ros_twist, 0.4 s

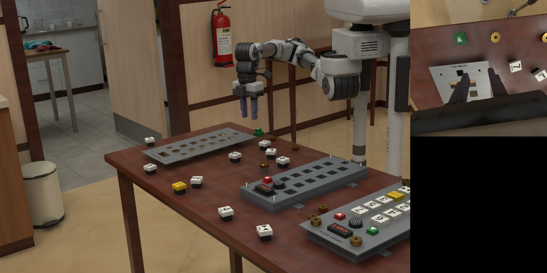R 545 -74 101, -1 0 -100, -60 80 1, 38. Base. Camera 781 1646 585, -4 -95 -30, -99 7 -8

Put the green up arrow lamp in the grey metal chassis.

twist: {linear: {x: -0.094, y: -0.135, z: -0.062}, angular: {x: 0.02, y: -0.01, z: 0.02}}
gripper: {position: 0.038}
cmd_vel: {linear: {x: 0.000, y: 0.000}, angular: {z: 0.000}}
